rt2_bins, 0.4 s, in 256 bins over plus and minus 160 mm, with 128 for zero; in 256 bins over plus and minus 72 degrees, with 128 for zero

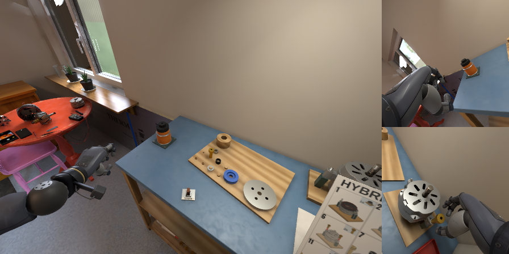R 335 -732 198, 1 0 -100, 98 -18 0, 43, tips 15 14 126, 22 83 127, 5 61 117, -10 40 66, -21 39 59. L 539 242 178, 56 -12 -82, -80 18 -57, 16, tips 17 -25 106, 17 -68 108, 6 -44 74, -10 -40 66, -22 -39 60. Base. Camera 137 -9 618, 79 -8 -60, -10 -99 0

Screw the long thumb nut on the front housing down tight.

0 128 128 128 128 128 128 65 128 117 126 124 137 125 129 123 107 128 128 128 128 128 128 128 128 128 128 128 128 213 128 128 128 128 128 128 128 128 128 128 128 128 128 128 128 128 128 128
